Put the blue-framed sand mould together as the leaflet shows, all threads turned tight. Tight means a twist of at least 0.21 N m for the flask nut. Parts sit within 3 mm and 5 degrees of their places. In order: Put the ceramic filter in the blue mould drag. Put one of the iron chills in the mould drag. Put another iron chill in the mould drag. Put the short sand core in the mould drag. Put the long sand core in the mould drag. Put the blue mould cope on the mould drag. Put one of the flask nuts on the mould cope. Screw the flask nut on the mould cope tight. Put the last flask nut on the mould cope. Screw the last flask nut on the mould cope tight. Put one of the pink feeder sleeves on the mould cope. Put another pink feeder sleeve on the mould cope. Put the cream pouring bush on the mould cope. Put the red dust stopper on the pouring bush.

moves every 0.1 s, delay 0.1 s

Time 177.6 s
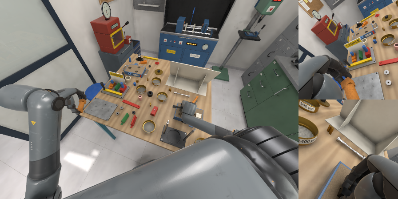C554 R568679357500600500537500593013t517531624i525560625m506561624r486543556e606597264 L413605321500600500508500400068t517498624i527414624m506414625r486457556e413615229 E480554

Rt500498500i500503500m500503500 Li502504500m498506499
Rt500498500i500503500m500503500 Li502505500m498506499
Rt500498500m500502500 Li502504500m498506499
Rt501498500 Lt500489500i502504500m498506499
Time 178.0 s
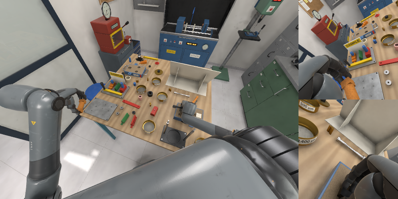C554 R568679357500600500538500593017t517529623i525563625m506564624r486543556e606597264 L414605321500600500508500400068t517498624i527413624m506414625r486457556e413615229 E480554

Li502504500m498506499
Li502505500m498506499
Li502505501m498506500
Li502505501m498506500
Li502505501m498506500
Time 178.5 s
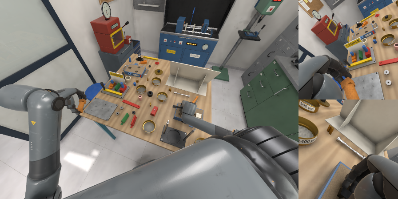C554 R568679357500600500538500593020t518528623i525564625m506565624r486543556e606597264 L414605321500600500508500400068t517498624i527413625m506413625r486457556e413615229 E480554

R500494500 Li502505500m498507499
R500484500 Li502505500m498507499
R500470500t499501500i500502500r500499504e513484501 Li502505500m498506499
R500457499r500497506e517477502 Li502504500m498506500
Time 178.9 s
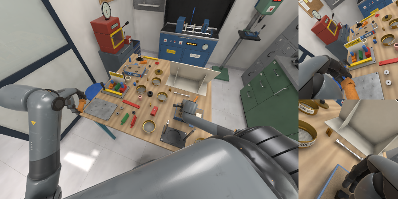C554 R568672357500600500538500593020t517528623i525564625m506565624r486543557e609594264 L414605321500600500508500400068t517498624i527414625m506414625r486457556e413615229 E480554

R500448499m500501500r500498507e517474501 Li502504500m498506500
R500444500r500499506e516473501 Li502504500m498506499
R499444500r500500504e514474502 Li502505500m498506499
R499444500r500500503e513474502 Li502505500m498506499
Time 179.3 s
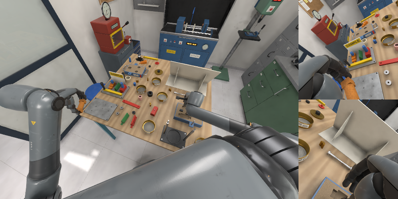C554 R568649357499600501538500593021t517528623i525566625m506566624r487540565e616582264 L413605321500600500508500400068t517498624i527413625m506414625r486457556e413615229 E480554

R499444500e511474503 Li502505500m498506499
R499444500499499500500t500499500 Li502504500m498506499
R497445499499497500500 Li502504500m498506499
R491445499500495499500 Li502504500m498506499
